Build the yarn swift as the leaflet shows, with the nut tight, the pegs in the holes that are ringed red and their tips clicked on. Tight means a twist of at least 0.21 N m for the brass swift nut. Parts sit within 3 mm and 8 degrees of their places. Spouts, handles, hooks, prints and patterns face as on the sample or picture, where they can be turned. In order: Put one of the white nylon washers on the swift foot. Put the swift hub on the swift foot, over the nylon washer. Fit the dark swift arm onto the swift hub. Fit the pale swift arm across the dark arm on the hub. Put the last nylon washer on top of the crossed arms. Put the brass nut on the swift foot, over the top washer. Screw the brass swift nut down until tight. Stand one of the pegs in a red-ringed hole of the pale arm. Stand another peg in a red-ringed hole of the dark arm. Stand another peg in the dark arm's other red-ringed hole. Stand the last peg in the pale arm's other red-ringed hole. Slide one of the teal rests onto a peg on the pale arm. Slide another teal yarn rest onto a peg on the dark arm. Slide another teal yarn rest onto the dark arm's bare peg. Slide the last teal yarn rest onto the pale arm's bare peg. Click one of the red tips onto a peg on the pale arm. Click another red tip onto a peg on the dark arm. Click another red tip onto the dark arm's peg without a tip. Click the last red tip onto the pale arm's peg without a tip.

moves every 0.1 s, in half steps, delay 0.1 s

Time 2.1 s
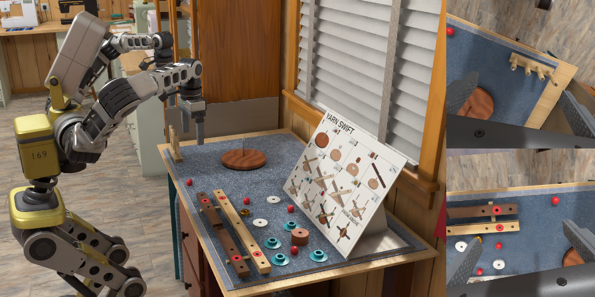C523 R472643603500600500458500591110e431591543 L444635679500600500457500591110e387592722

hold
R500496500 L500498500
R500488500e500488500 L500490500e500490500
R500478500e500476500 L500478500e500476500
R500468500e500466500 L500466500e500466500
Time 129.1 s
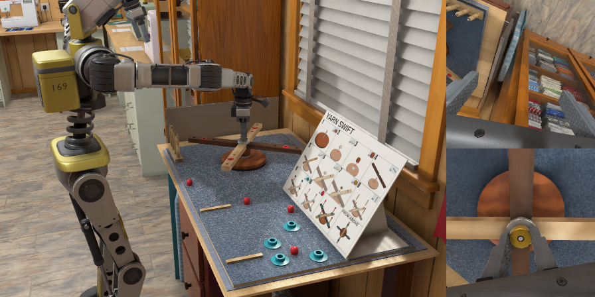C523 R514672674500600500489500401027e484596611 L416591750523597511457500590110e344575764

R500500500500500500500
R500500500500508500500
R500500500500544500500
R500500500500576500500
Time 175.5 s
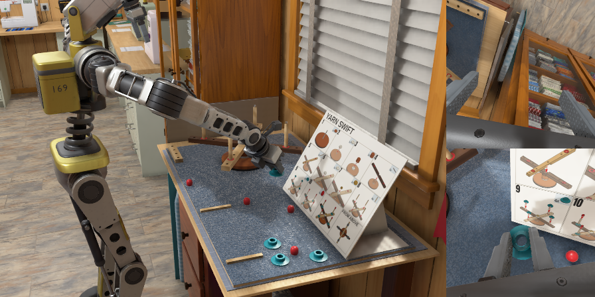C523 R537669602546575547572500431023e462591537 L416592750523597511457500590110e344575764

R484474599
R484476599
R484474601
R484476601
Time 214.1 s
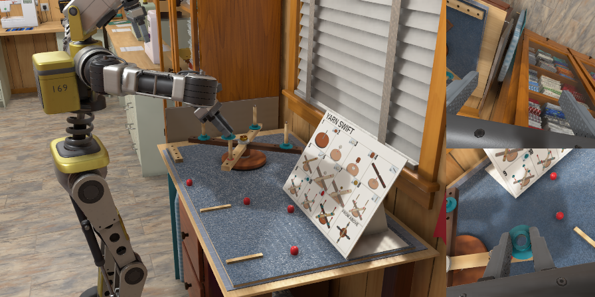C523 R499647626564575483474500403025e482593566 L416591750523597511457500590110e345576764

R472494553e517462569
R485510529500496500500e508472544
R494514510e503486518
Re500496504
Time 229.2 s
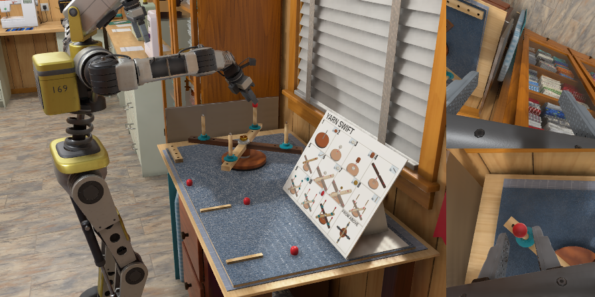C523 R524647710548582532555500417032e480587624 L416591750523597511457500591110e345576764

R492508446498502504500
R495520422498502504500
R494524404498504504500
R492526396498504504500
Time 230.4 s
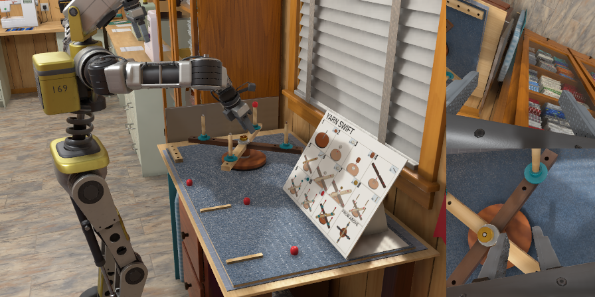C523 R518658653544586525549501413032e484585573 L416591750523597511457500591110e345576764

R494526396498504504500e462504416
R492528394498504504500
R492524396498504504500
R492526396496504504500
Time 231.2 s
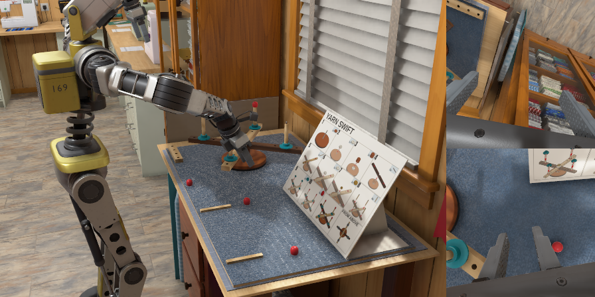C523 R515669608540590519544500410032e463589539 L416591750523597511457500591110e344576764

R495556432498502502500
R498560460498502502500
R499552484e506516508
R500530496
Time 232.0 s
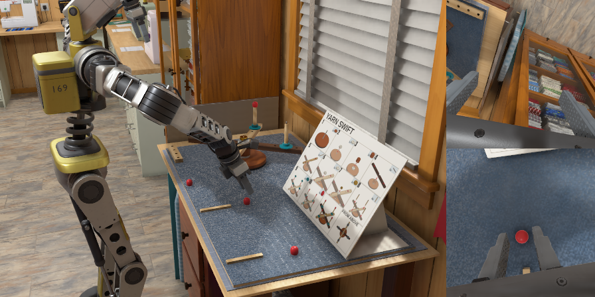C523 R514684592539591518541500409032e458593534 L416591750523597511457500590110e344576764

R498532504
R500538502
R500534502
R500532500
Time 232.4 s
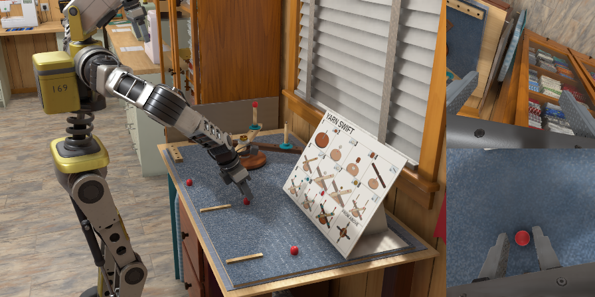C523 R513690593539591518541500409032e460595536 L416591750523597511457500590110e345576764

R500528500
R500516500
hold
R500500500
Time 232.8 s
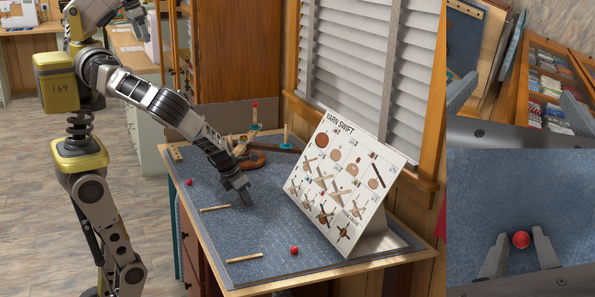C523 R513695593539591518541500409032e463597538 L416591750523597511457500590110e345576764

R500500500500500500468
hold
hold
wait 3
R500480502
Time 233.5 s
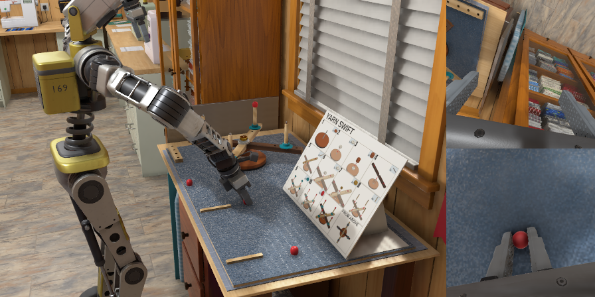C523 R513695593539591518541500409020e463597538 L416591750523597511457500590110e344576764

R504460510
R515446529
R528440551
R537442566e537484534
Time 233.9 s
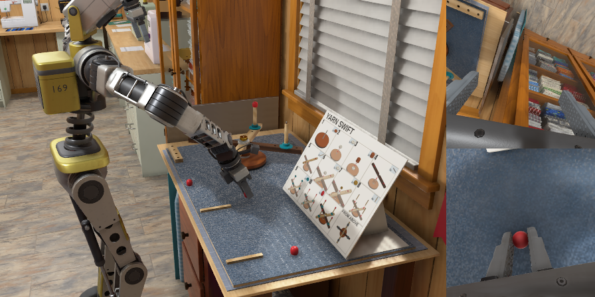C523 R515688596539590518541500409020e462595537 L416591750523597511457500590110e345576764

R539446576500498500500
R541448578
R541450578
R541450576
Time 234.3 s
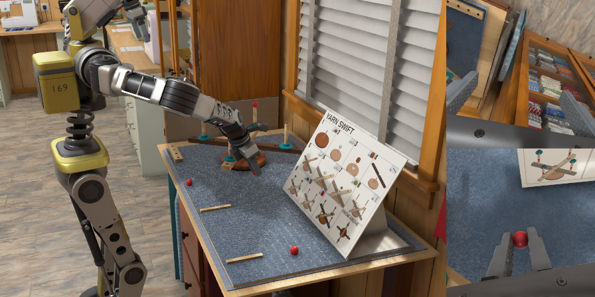C523 R523676612538591518542500409020e470592546 L416591750523597511457500590110e344576764

R541450578
R541450578500498500500
R541450578e533478569
R541448578
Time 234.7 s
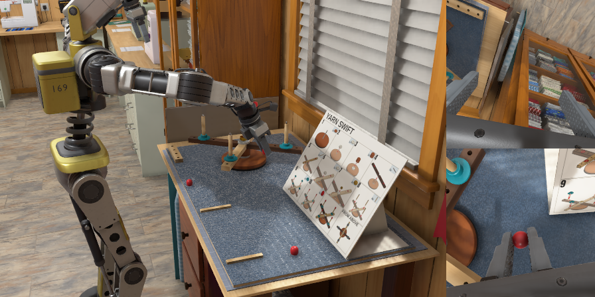C523 R532665628538591518542500409020e479590559 L416591750523597511457500590110e344576764

R541448578
R539450576
R539450576500498498500
R537454570
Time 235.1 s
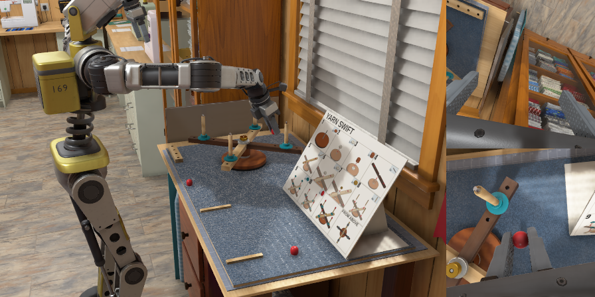C523 R541654645538591518543500410020e485586575 L416591750523597511457500590110e345576764

R531464559
R522486539
R511508520
R504512508
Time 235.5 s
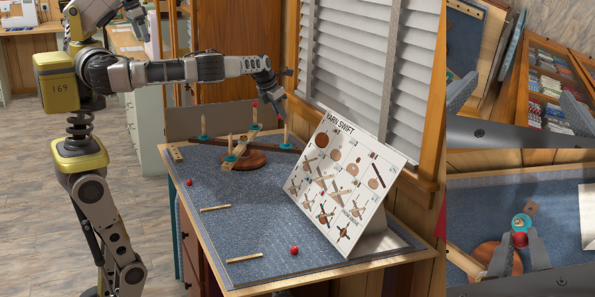C523 R548646658538591518543500410020e487584589 L416591750523597511457500590110e345576764

hold
hold
hold
R510502504
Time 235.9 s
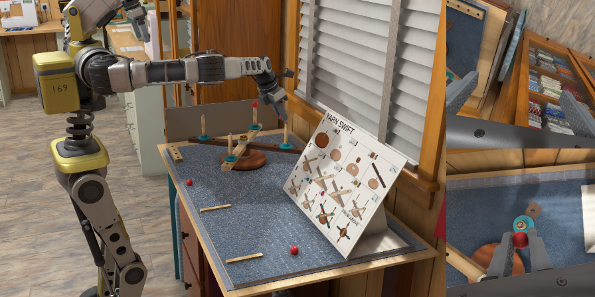C523 R548648659539590518543500410020e487585590 L416591750523597511457500590110e345576764

R520504509
R520508511
R516510507500500500500
R510512504
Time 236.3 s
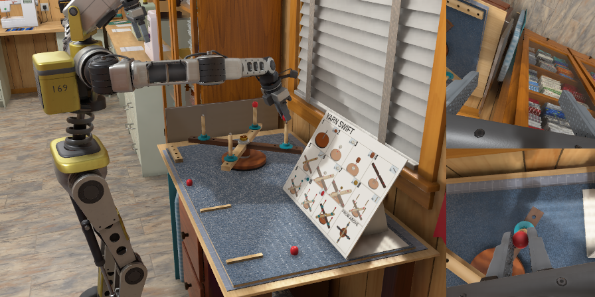C523 R552649661538591518543500410020e487587594 L416592750523597511457500590110e345576764

R504512502
R500514500
R500514500
hold
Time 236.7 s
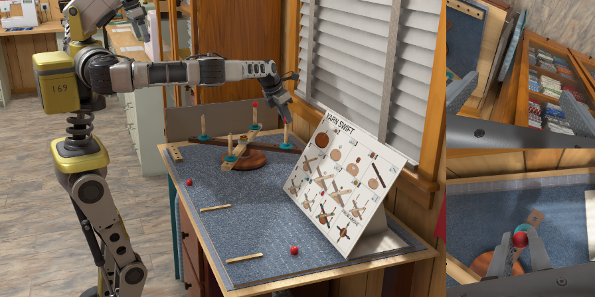C523 R553651661539590519543500410020e487588596 L416591750523597511457500590110e345576764

hold
hold
R498514498
R498520498
R498526498
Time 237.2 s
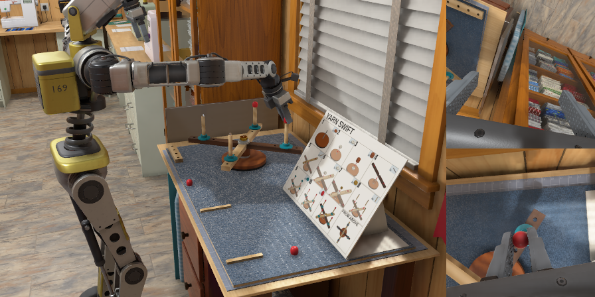C523 R553652661539590519543500410020e487589596 L415591750523597511457500590110e344576764

R500528498
hold
R498522498
hold
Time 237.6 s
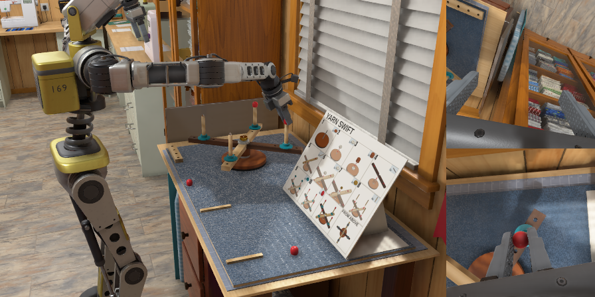C523 R553653662540590519543500410020e487589596 L415591750524597511457500590110e344576764

hold
R498514498
R498506498498500504513
R500504498
hold
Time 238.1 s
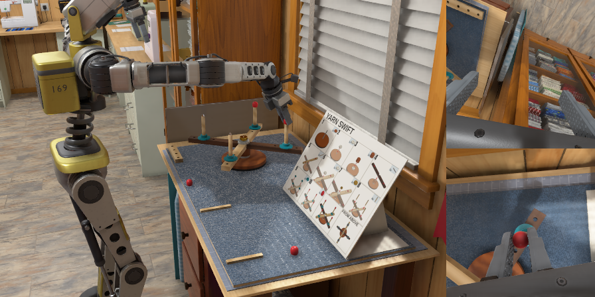C523 R553653661539590519543500410020e487589596 L415592750523597511457500590110e344576764

hold
hold
hold
R492480496
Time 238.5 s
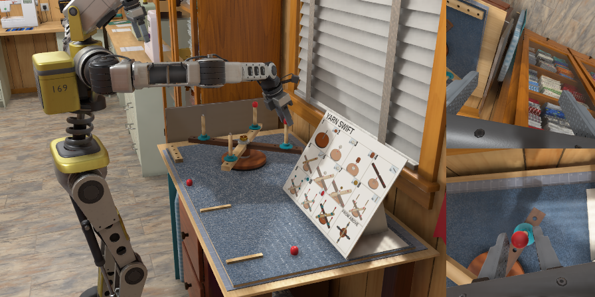C523 R553653661538591518543500410033e487590596 L416591750523597511457500590110e345576764

R484460491
R482454489
R483464487
R491484474500502500500e497482468
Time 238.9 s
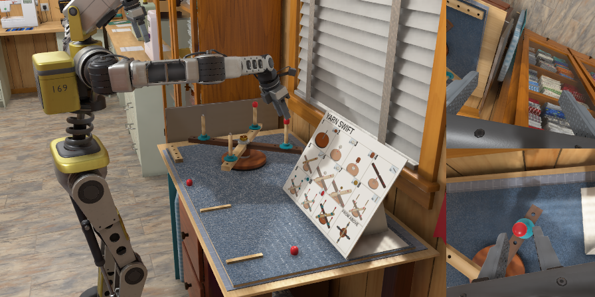C523 R549646660538591519543500410033e487586592 L416591750523597511457500591110e345576764

R496504456e496492458
R497520430500504498500e493502438
R496524410500506498500e487504420
R496524400502506498500e482504417
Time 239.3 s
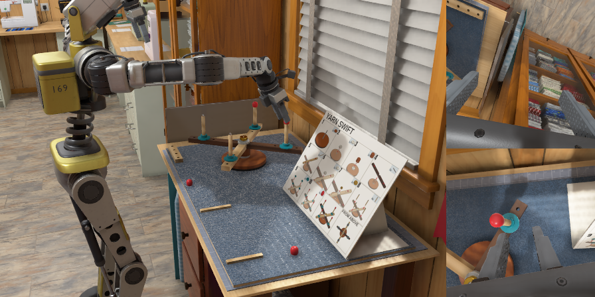C523 R548647648540590517541499409033e486584582 L416592750523597511457500590110e345576764

R496526398502506498500
R496528398500506498500
R496528400500506500500
R496526400500506498500
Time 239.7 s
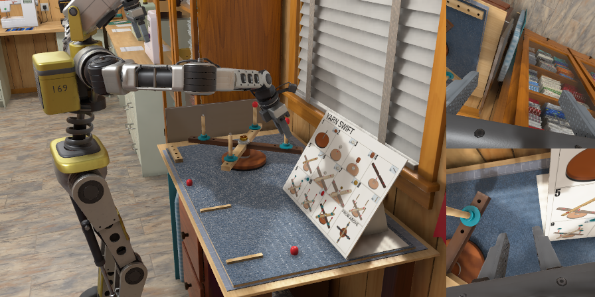C523 R547652626542589516537500407033e481585564 L416591750523597511457500591110e345576764

R496526400500506498500
R496526400500506498500
R496526398500506498500
R496526400500506498500
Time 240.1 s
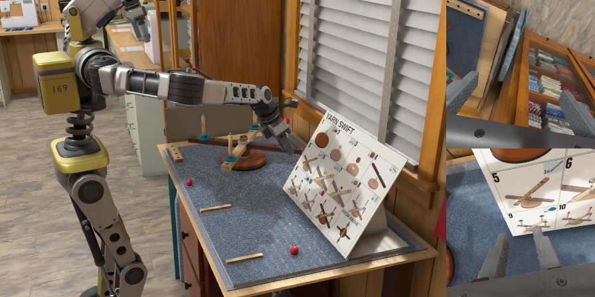C523 R546658604544589515533499405033e473588550 L416591750523597511457500591110e345576764

R496526400502508498500
R496526398502508498500
R496526398500506498500
R496526400500506498500
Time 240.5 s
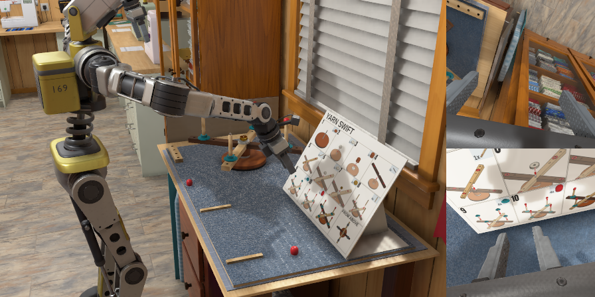C523 R545664582546588513528500404033e464591539 L416591750523597511457500591110e345576764

R496526400500506498500
R496526398500506498500
R494526398500506498500
R494526400500506498500
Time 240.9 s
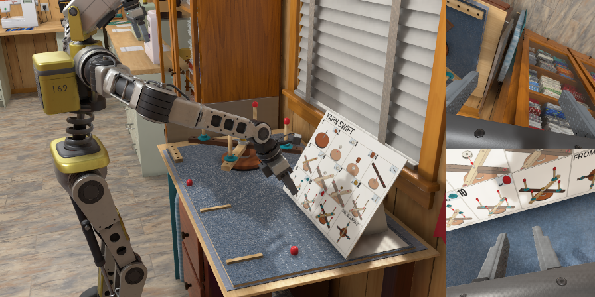C523 R544669560548587511523500403033e456592533 L416591750523597511457500591110e345576764

R496526400500506498500
R496526400500506498500
R496526400500508498500
R496526408502506498500
